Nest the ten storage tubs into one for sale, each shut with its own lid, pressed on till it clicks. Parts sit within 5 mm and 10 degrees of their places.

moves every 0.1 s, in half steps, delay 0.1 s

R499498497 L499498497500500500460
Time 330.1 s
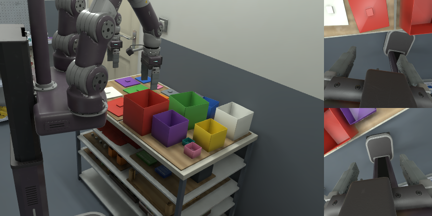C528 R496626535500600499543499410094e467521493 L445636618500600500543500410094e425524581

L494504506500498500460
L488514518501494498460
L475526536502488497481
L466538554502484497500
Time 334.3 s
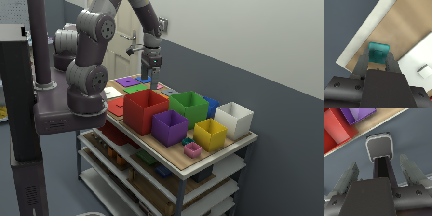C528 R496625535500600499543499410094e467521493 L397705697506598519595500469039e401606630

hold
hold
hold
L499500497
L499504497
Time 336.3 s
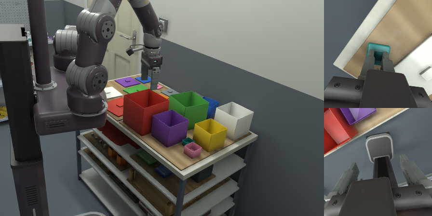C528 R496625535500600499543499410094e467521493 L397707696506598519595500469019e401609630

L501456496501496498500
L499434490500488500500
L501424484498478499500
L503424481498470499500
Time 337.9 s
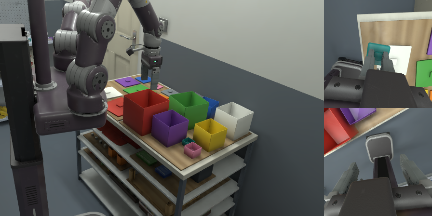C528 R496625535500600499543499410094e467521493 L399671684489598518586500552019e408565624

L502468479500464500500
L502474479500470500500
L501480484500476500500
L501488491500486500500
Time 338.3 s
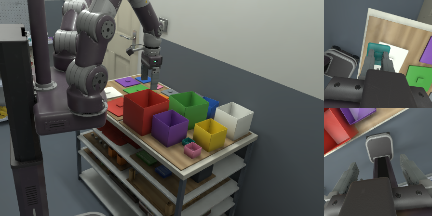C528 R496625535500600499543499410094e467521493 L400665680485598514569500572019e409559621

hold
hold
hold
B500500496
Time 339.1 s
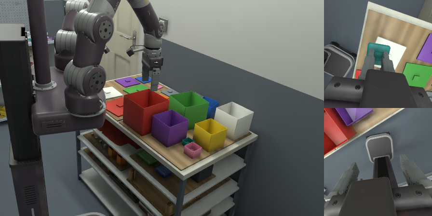C528 R497625531500600499539499408094e467521491 L407664679485598514568500573019e413559621

B497498456
B497498449
B496497443
L498496496 B496497437
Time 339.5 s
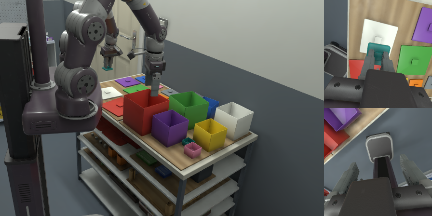C528 R500625516499600499524499403094e463521481 L435664676487598516579500561019e432559618

B496497432
B496497428
B495497424
B495497421
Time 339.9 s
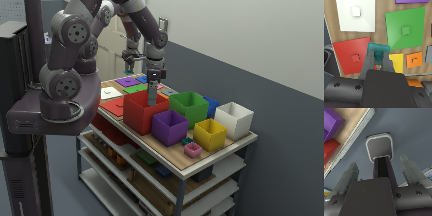C528 R500625496499600499502499400094e456521469 L470664666491598518590500543019e455559609

B495497418
B495496417
B494496417
B494496417
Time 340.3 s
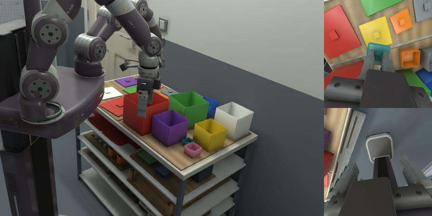C528 R495625476499600499480499402094e448521460 L503664648495598520597500523019e473559598

B495497418
B495497420
B495497423
B495497427
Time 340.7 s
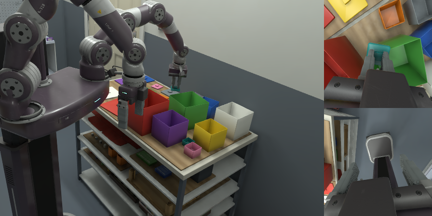C528 R484625455499600500457499410094e435521451 L534664620500598520600500498019e494559579

B496497432
B496497437
B497497442
B497498448
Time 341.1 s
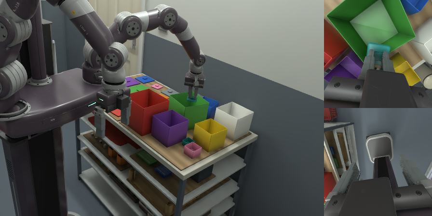C528 R472625440499600500440499420094e422521447 L554664592504598520598500478019e506559559

B497498456
B497499463
B498499471
B499499479
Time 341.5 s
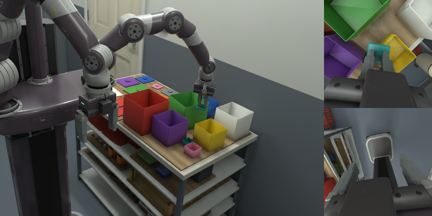C528 R462625432499600500430499429094e412521445 L564664571507598519594500465019e513559543

B500499487
hold
hold
hold
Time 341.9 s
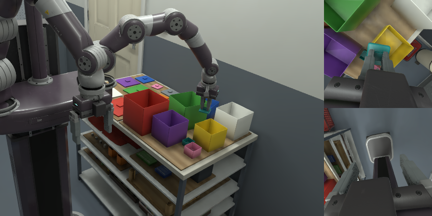C528 R460626430499600500428499431094e411521445 L566664567508598519593500463019e514559540

hold
hold
hold
L496498499500498500500
L494500498500488500500
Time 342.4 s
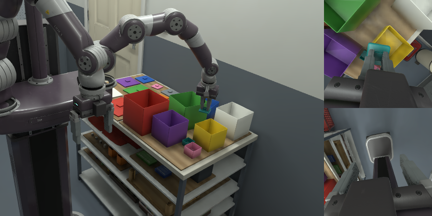C528 R460625431499600500428499431094e411521445 L566664568508598519593500463019e514558540

L492504497500478500500
L492506494500470500500
L490508493500464500500
L490508493500464500500
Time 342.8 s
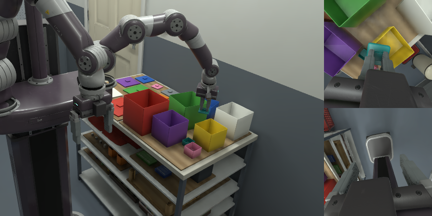C528 R460625431499600500428499431094e411521445 L565665567504598520597500477019e515560539

L489508495501464498500
L487506494501464498500
L487506494498464499500
L488508492498464499500
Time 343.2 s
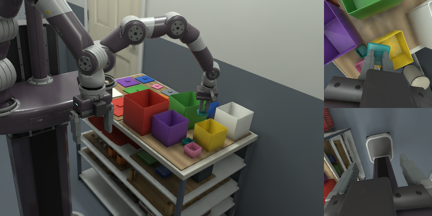C528 R460625431499600500428499431094e411521445 L563667566499598521600500504019e516562538

L489510495500464500500
L489508495500464500500
L490506493500462500500
L488508492500462500500
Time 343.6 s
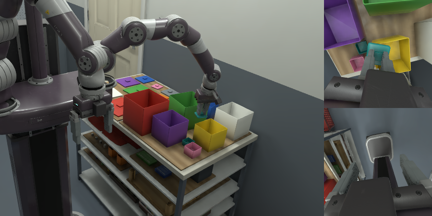C528 R460625431499600500428499431094e411521445 L561670564493598519594500535019e517565538

L488508492500464500500
L488508492500464500500
L488508492500466500500
L489506495498472499500
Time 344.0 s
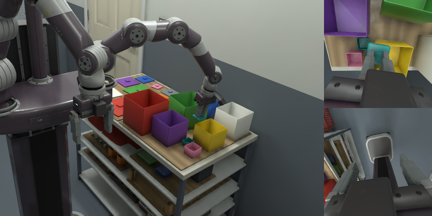C528 R460625431499600500428499431094e411521445 L559672562488598517580500559019e518567538

L492504497498478499500
L494500498500486500500
hold
hold
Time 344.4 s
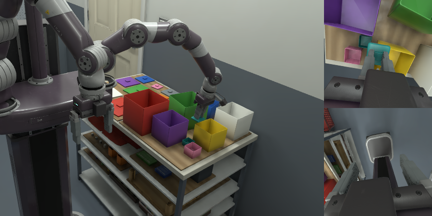C528 R460625431499600500428499431094e411521445 L558673562486598514571500570019e518568539

hold
L485498487
L471502475
L465516469
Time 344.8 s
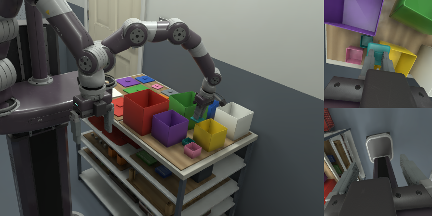C528 R460625431499600500428499431094e411521445 L556673560486598514571500570019e518567538

L467536470
L476562479
L485582487
L492580494
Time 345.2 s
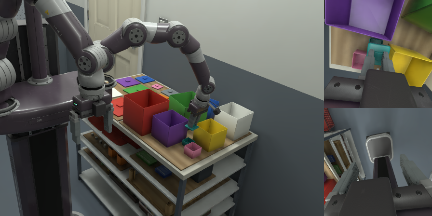C528 R460625431499600500428499431094e411521445 L550686554485598514571501570019e520573536

L495564497
L496546499
L496532499
L496522499
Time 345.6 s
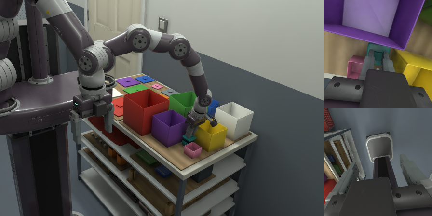C528 R460625431499600500428499431094e411521445 L550697554485598514571500570019e521581536

L498516499
L500512500
L499510502
hold
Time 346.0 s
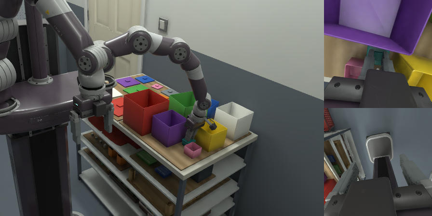C528 R460625431499600500428499431094e411521445 L550701554485598514571500570019e522585536

L497500501
hold
hold
L497508501
L497514501
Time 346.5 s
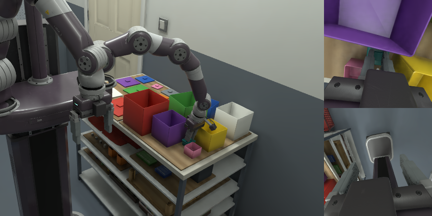C528 R460625431499600500428499431094e411521445 L550701554485598514571500570019e522586536

L497520501
L496526499
hold
hold
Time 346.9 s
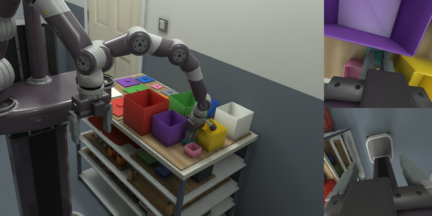C528 R460625430499600500428499431094e411521445 L550702554486598515571500570019e522587536

hold
L496506499
L496486499
L496456499499504502500
L499428497500508500500
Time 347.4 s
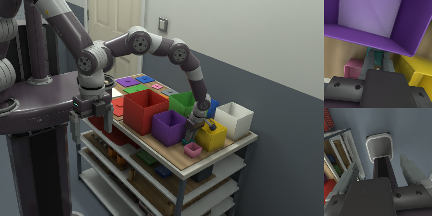C528 R460626431499600500428499431094e411521445 L550701554486598514571500570019e522586536

L496430492500518500500
L495446489500530500500
L499464487500534500500
L503476488500536500500
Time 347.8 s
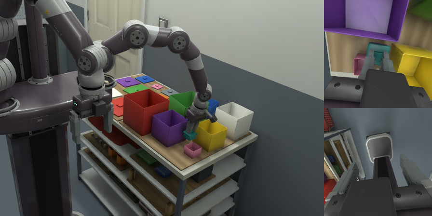C528 R460625430499600500428499431094e411521445 L550687552489598517582500557019e519572533

L503484488499536502500
L500488486500536500500
L499490487500536500500
L499492487500536500500
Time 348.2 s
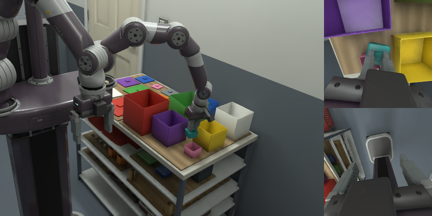C528 R461625431499600500428499431094e411521445 L551684550493598519593500536019e518569531

L502494487500536500500
L502496487500536500500
L502498487500536500500
L500498486500536500500
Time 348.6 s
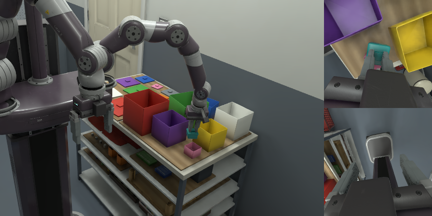C528 R460625431499600500428499431094e411521445 L552683547498598520600500509019e518567529

L499500487500536500500
L500500486500536500500
L500500486500536500500
L500498486498534499500
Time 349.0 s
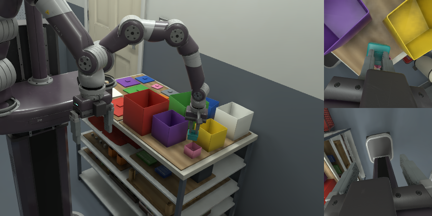C528 R460625431499600500428499431094e411521445 L552684544503598520598501481019e517566527

L502498487498536499500
L500500486500536500500
L500500486500536500500
L500498486501536498500
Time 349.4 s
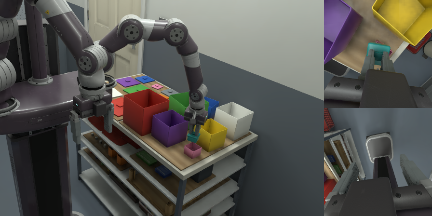C528 R460625431499600500428499431094e411521445 L553684541508598518590500456019e517565526

L500498486501536498500
L499500487500534500500
L499500490500528500500
L498500492500522500500
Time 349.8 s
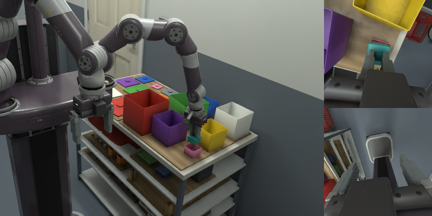C528 R460625431499600500428499431094e411521445 L554684538513598515575500433019e516565525

L497498493498512499500
hold
L497496501500500500500
hold
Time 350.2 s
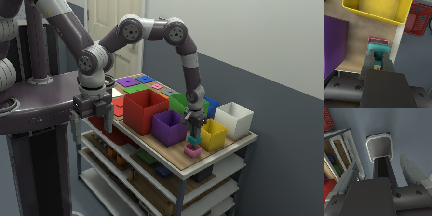C528 R460625431499600500428499431094e411521445 L554685536515598513567500426019e516564525

hold
L497512501
L497526501500502500500
L498528499
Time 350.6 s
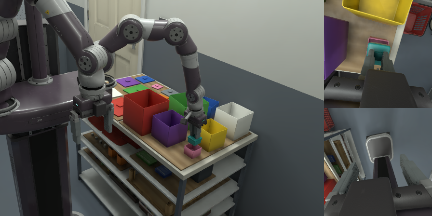C528 R460625431499600500428499431094e411521445 L554686536515598513567500426019e517565525

L498526499
L497526501
L496526499
L497524501
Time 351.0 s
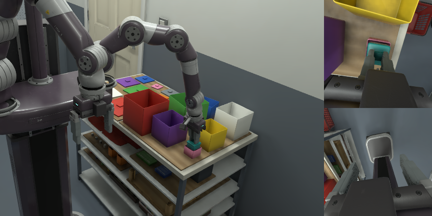C528 R460625431499600500428499431094e411521445 L554692536515598513567500425019e518571525

L497522501
L497518501
L497516501
L498514499
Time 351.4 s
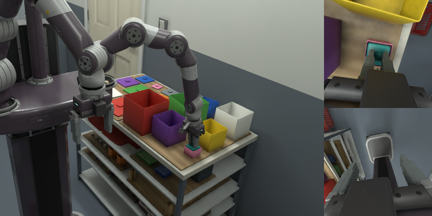C528 R460625431499600500428499431094e411521445 L554698536515598513567500425019e518577525

L498510499
L497504501
L497500501
hold
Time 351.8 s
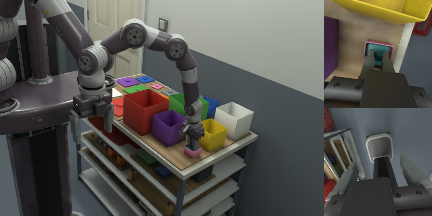C528 R460625431499600500428499431094e411521445 L554700536515598513567500425019e519579525

hold
L497498501500500500511
hold
hold
hold
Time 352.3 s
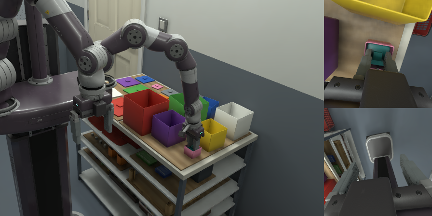C528 R460625431499600500428499431094e411521445 L554701536515598513567500425030e519580525

L498494499
L497480501
L498464503
L495444514500498500500
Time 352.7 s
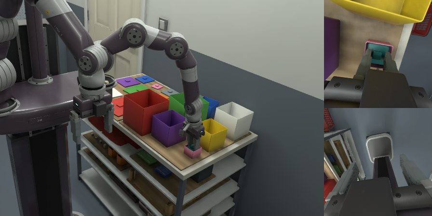C528 R460625431499600500428499431094e411521445 L554698536515598513567500425030e519578525

L494428527
Re500502500 L491424545498496503500e503426536
Re500504500 L491426564497494505510e502430547
L489438577497494505500
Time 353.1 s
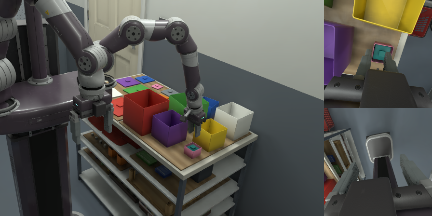C528 R460625431499600500428499431094e411521445 L553683544514598513568500427030e518565530

L491446585498494503500
L488454589498492503500
L490456587498492503500
L491462578498494503500
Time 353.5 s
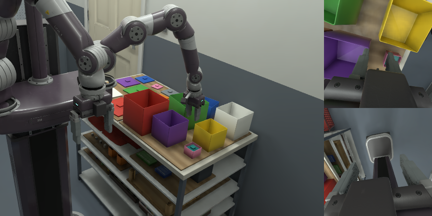C528 R460625431499600500428499431094e411521445 L551673562511599511572500431040e514555541

L494468563498494503500
L494478544
L494484530499498502500
L495492514
